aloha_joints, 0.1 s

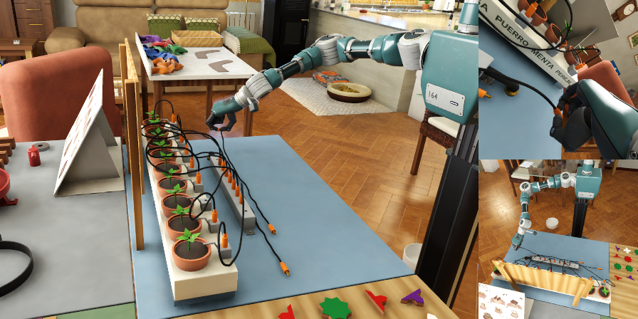R joints 59 73 -79 88 34 -45 53, 579 -490 873, 7 -26 -96, 96 -25 14, 0, tips 17 36 106, 19 58 108, 7 44 63, -10 41 57, -22 42 52. Torso joints 715. Base. Camera 998 841 1414, -32 -85 -42, -94 33 5
[1.026, 1.276, -1.373, 1.538, 0.596, -0.782, 0.930, 0.00, 0.017, 0.036, 0.106, 0.019, 0.058, 0.108, 0.007, 0.044, 0.063, -0.010, 0.041, 0.057, -0.022, 0.042, 0.052, 0.715, 0.000, 0.000, 0.000]

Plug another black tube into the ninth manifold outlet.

[1.061, 1.298, -1.386, 1.569, 0.654, -0.744, 1.048, 0.01, 0.019, 0.044, 0.102, 0.020, 0.050, 0.104, 0.007, 0.045, 0.063, -0.010, 0.041, 0.057, -0.021, 0.042, 0.051, 0.715, 0.000, 0.000, 0.000]
